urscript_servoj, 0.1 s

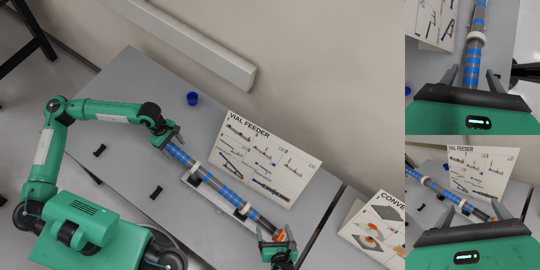R joints 100 138 -75 129 -54 60 -31, 296 -545 286, 80 29 -53, 34 -94 -1, 90. L joints 93 16 -76 100 -74 76 -24, 487 -111 239, -14 -47 -87, -95 31 -2, 69. Torso joints 585. Base. Camera 17 -361 1517, 40 12 -91, 31 -95 1
servoj([1.7430, 2.4019, -1.3120, 2.2462, -0.9450, 1.0437, -0.5337]) # right
rq_move(47) # right
servoj([1.6223, 0.2865, -1.3281, 1.7417, -1.2889, 1.3337, -0.4162]) # left
rq_move(94) # left
set_torso([0.585])
set_base([0.000, 0.000, 0.0000])

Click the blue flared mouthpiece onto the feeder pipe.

servoj([1.7427, 2.4010, -1.3124, 2.2453, -0.9453, 1.0435, -0.5336]) # right
servoj([1.6447, 0.2987, -1.3034, 1.7029, -1.2628, 1.3568, -0.4187]) # left
set_base([0.000, 0.000, -0.0001])
